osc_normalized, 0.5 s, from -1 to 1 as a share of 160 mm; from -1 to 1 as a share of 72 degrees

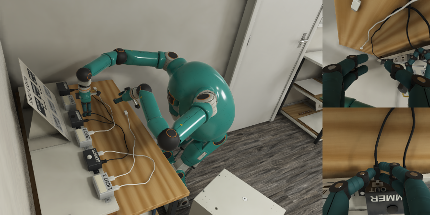R 637 -55 69, 0 1 -100, -13 99 1, 5, tips 0 -10 144, 12 12 146, -12 12 146. L 460 -42 156, 35 -71 -61, 84 53 -14, 29, tips 0 24 146, 12 -22 147, -12 -22 147. Base. Camera 764 1151 985, -35 -74 -57, -93 34 13

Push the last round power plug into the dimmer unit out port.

[0.057, 0.007, -0.003, 0.000, 0.000, 0.000, 1.00, 0.000, 0.000, 0.000, 0.000, 0.000, 0.000, 0.000, 0.000, 0.000, 0.000, 0.000, 0.000, 0.000, 0.000, 0.000, 0.54, 0.000, 0.000, 0.000, 0.000, 0.000, 0.000, 0.000, 0.000, 0.000, 0.000, 0.000, 0.000]
